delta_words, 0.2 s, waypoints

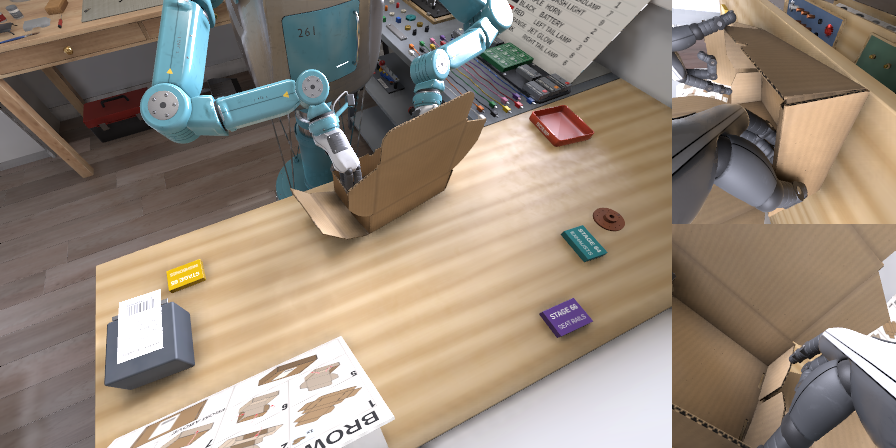R 4 561 462, 6 99 -12, 43 -14 -89, 89, tips 11 -27 116, 15 110 122, 6 43 74. L 208 579 541, 50 71 -50, 79 -13 60, 29, tips 15 -26 125, 21 -74 126, 4 -67 126. Base. Camera 1369, -4 84 54, 100 4 0

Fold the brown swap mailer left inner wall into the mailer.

R left 1 down 5 tipaway 0 close 3t501502501i501496502m500500499 L right 2 down 7 tipaway 0 close 26t502485496i500512498m500506497 B500500500
